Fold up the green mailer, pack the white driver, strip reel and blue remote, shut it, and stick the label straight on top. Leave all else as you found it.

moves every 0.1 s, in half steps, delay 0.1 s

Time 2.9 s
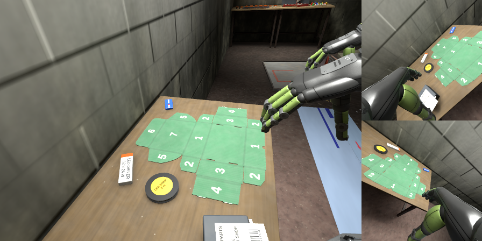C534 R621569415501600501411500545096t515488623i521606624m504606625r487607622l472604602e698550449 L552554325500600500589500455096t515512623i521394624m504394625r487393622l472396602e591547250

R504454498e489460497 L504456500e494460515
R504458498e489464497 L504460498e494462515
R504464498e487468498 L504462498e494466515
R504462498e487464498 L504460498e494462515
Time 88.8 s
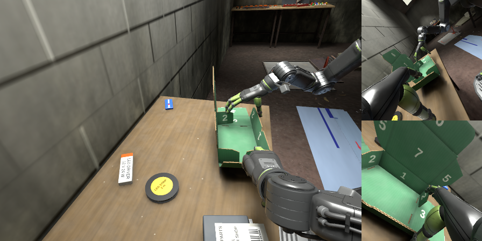C534 R563621436490599502401490512096t510482620i521621614m503625614r488622612l471618591e654604467 L545604337504594534489534407096t515512623i524395625m506394625r490459566l479461560e593546255

R504502500497500490500
R504502500
hold
hold
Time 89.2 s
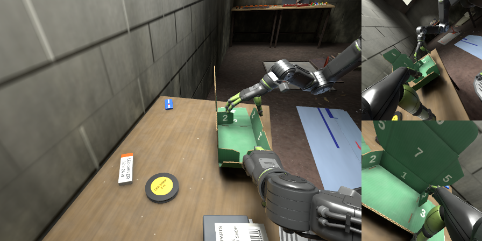C534 R563620436493600501401493512096t510482620i521621614m503625614r488622612l471618591e652603467 L545604337504594534489534407096t515512623i524395625m506394625r490459566l479461560e593546255

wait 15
Rt506503501i500491506m501489507r500490507l501492507
Ri500488508m501487509r500488508l501489509
Rm501486509
Rt501508503i500501499m501499499r500499500l500499501
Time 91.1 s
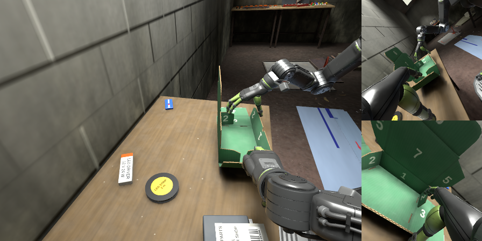C534 R563620436492600501401492512096t515484621i521613620m503618619r488613618l472610598e652603467 L545604337504594534489534407096t515512623i524395625m506394625r490459566l479461560e593546255

Rt500525506i500496500m500497498
Rt501543505i499487502m500492499
Rt502545501i499483504m500489502
R501506502500500500500t502538497i499485503m500489503
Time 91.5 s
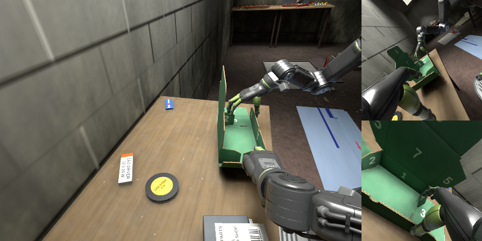C534 R563620436493600501401493512087t515508627i521604622m504617617r488614617l472611597e652603467 L545604337504594534489534407096t515512623i524395625m506394625r490459566l479461560e593546255

R496504502500500504500t500466494i501512498m500501503r500496503l500496502
R498500501501500506500i501513499m500501505
R498496501499500507500t499456496l500497502
R498496501499500507500i500501500
